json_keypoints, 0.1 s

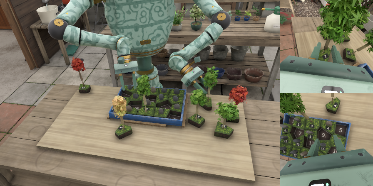R 408 -134 149, 50 0 -87, 0 -100 0, 46. L 485 232 112, 72 52 -47, 60 -80 3, 35. Base. Camera 1291 -157 794, -79 6 -62, 15 98 -9
{"right": {"points": [348.3, -134.2, 252.6, 408.3, -101.3, 148.6, 408.4, -167.0, 148.7]}, "left": {"points": [399.1, 169.9, 168.0, 501.6, 210.0, 112.9, 468.6, 254.0, 111.1]}, "base": [0.0, 0.0, 0.000]}

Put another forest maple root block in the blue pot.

{"right": {"points": [348.2, -134.1, 252.6, 408.1, -101.2, 148.7, 408.2, -167.0, 148.7]}, "left": {"points": [408.1, 176.7, 162.8, 510.7, 216.6, 107.6, 477.7, 260.7, 105.7]}, "base": [-0.1, -0.1, 0.000]}
